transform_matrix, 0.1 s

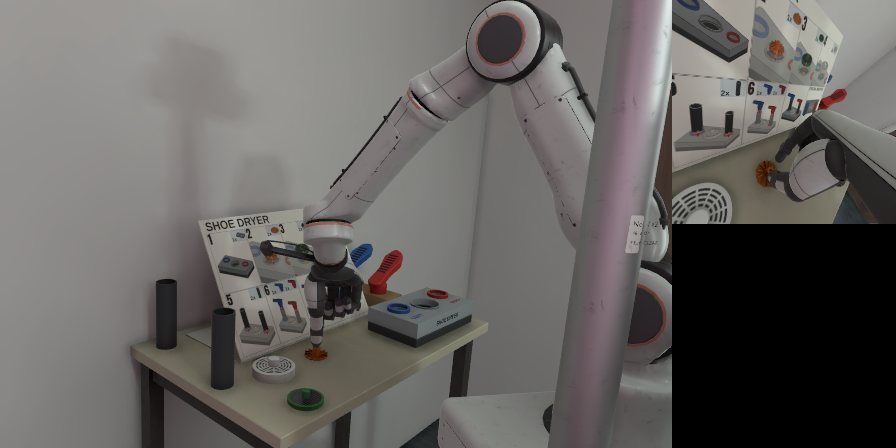R 567 278 48, -1 -1 -100, 94 -34 0, 5, tips 28 48 177, 30 86 178, 8 62 106, -14 57 94, -30 54 88. Camera -451 497 481, 96 -22 -19, -22 -97 6
matrix: 0.338 0.941 -0.006 0.567 0.941 -0.338 -0.009 0.278 -0.010 -0.003 -1.000 0.048; gripper: 0.005; thumb: 0.028 0.048 0.177; index: 0.030 0.086 0.178; middle: 0.008 0.062 0.106; ring: -0.014 0.057 0.094; little: -0.030 0.054 0.088

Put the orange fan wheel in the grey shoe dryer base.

matrix: 0.337 0.941 -0.006 0.566 0.941 -0.337 -0.009 0.276 -0.010 -0.003 -1.000 0.044; gripper: 0.006; index: 0.029 0.086 0.178; middle: 0.009 0.062 0.106
